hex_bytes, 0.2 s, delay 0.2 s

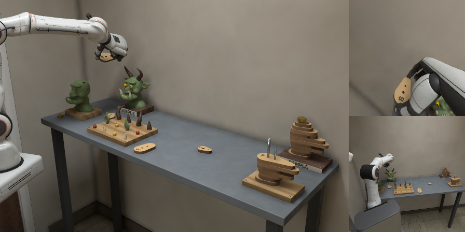R -327 376 1906, -39 68 63, 85 0 53, 63, tips 22 8 177, 21 123 178, 9 63 91, -14 59 82, -31 59 74. Base. Camera 1513, 0 35 94, 100 1 0

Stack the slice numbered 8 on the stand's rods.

6D889F57B69E80395AA5F800800800800800800800800800800800800800800800800800800
